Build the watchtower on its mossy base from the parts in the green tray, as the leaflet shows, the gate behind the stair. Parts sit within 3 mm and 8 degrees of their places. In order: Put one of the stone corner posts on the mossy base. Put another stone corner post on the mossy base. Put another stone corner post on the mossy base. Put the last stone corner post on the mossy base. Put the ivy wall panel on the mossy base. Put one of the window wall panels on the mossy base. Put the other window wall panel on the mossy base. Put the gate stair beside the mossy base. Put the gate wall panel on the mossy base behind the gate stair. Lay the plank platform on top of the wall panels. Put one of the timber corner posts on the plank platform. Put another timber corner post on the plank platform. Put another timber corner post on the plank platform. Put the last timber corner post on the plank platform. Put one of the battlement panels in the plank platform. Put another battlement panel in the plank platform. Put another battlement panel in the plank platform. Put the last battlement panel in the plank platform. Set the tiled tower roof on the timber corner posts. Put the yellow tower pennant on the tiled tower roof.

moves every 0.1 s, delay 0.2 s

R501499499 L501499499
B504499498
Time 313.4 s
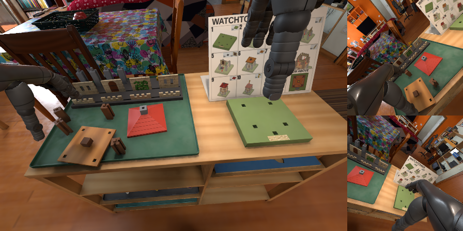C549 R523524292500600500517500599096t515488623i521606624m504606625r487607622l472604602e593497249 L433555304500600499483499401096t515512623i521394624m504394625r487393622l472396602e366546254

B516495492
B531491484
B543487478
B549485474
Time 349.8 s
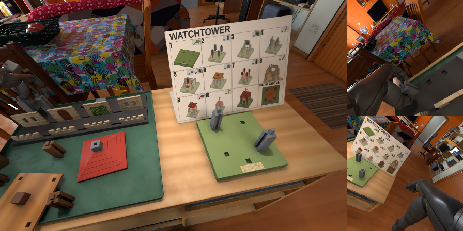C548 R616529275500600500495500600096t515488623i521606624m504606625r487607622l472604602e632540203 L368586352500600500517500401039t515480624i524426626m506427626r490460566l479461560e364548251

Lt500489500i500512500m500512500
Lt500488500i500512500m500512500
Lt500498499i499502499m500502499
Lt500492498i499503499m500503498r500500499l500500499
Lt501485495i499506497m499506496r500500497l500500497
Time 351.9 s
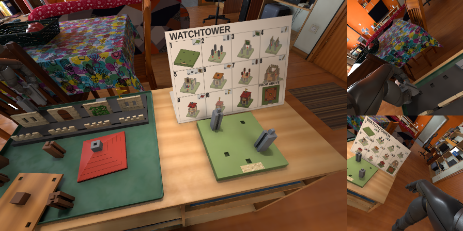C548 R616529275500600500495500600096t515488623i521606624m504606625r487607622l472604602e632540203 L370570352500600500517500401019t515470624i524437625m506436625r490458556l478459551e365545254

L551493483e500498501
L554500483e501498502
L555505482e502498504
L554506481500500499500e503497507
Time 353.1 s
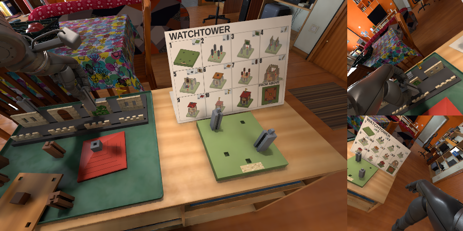C548 R616530275500600500495500600096t515488623i521606624m504606625r487607622l472604602e632539202 L431565332500600500517500401019t515470624i524437625m506436625r490457556l478458551e372537265

L553504482e532483531
L554505482e537483532
L554505482e540483531
L553505482e545485530
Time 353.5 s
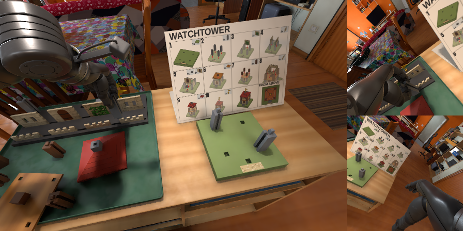C549 R616529275500600500495500600096t515488623i521606624m504606625r487607622l472604602e632539202 L454567325500600500517500401019t515470624i524437625m506436625r490457556l478458551e383530277

L553506481e549486528
L554505481
L552505482
L553505483
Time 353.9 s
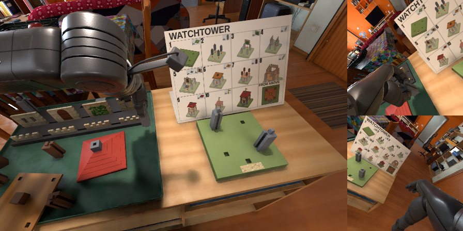C548 R616530275500600500495500600096t515488623i521606624m504606625r487607622l472604602e632539202 L479570317500600500517500401019t515470624i524437625m506436625r490457556l478458551e406523292

L553506482e558493514
L553505482500501499500e558484505
L552504482e557482499
L552505482e560489497
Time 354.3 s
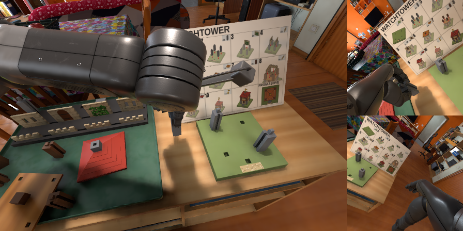C548 R616530275500600500495500600096t515488623i521606624m504606625r487607622l472604602e632539202 L498573310500600499517500402019t515470624i524437625m506436625r490457556l478458551e424520297

L550507483
L546508484
L535509487
L523510491
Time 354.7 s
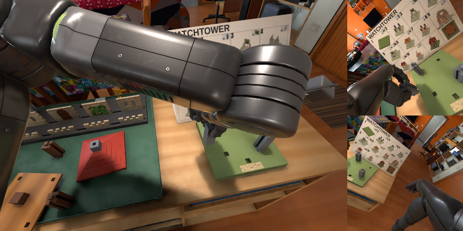C549 R616529275500600500495500600096t515488623i521606624m504606625r487607622l472604602e631539202 L520575303500600500517500401019t515470624i524437625m506436625r490457556l478458551e447515296

L511506496
L503502498
hold
hold
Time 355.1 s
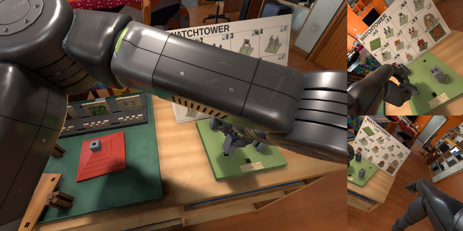C549 R615529275500600500495500600096t515488623i521606624m504606625r487607622l472604602e631539202 L531579300500600500517500401019t515470624i524437625m506436625r490457556l478458551e459518295

hold
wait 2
L498499500
hold
hold
